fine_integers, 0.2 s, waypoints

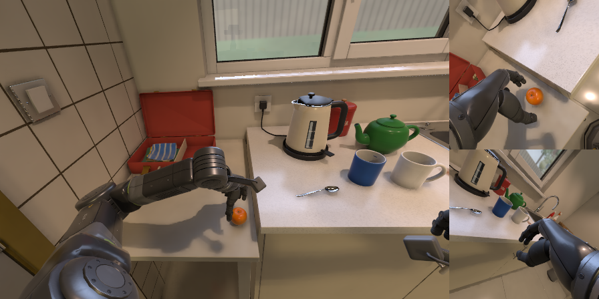R 485 -81 1023, 42 5 -91, 90 10 42, 20, tips 15 29 124, 23 64 125, 6 65 125, -10 40 66, -21 39 60. L 389 313 912, -8 -3 -100, -95 -29 8, 78, tips 15 0 125, 24 -93 126, 6 -93 125, -10 -40 66, -21 -39 60. Base. Head 43 28. Camera 103 63 1352, 60 60 -53, 67 -74 -6
48541,-8054,102260,18791,20948,4698,2034,1502,2902,12415,2341,6415,12508,643,6458,12505,-979,4023,6587,-2096,3950,5958,38930,31341,91201,24607,-18327,-685,7814,1500,-10,12451,2383,-9311,12552,615,-9339,12498,-994,-3998,6567,-2141,-3876,5957,0,0,0,7440,4957

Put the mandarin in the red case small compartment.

48578,-8086,102231,18872,20945,4665,2028,1500,2911,12390,2343,6414,12521,642,6447,12524,-988,4035,6576,-2072,3951,5974,39227,31051,90360,25002,-17910,-732,7482,1504,-159,12451,2381,-9170,12551,615,-9139,12498,-996,-3998,6580,-2116,-3878,5960,2,-2,9,7281,5110
